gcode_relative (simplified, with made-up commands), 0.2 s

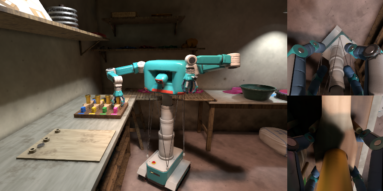R 438 -253 69, 1 -1 -100, 26 97 -1, 77, tips 0 -45 123, 46 0 123, 0 45 123, -45 0 123. L 342 332 239, -1 0 -100, 100 -4 -1, 45, tips 0 29 124, 30 0 123, 0 -29 123, -30 0 123. Base. Camera 1441 699 499, -80 -55 -25, -56 83 -1

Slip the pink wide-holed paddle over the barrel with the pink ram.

T1 G91 G1 X0.0 Y0.0 Z0.0 A0.0 B0.0 C0.0 S80.1
T1 M100 (thumb) 0.0 -1.2 0.0
T1 M100 (index) 3.0 0.0 -0.7
T1 M100 (middle) 0.0 3.9 0.0
T1 M100 (ring) -3.9 0.0 0.0
T2 G91 G1 X0.0 Y0.0 Z0.0 A0.0 B0.0 C0.0 S45.0
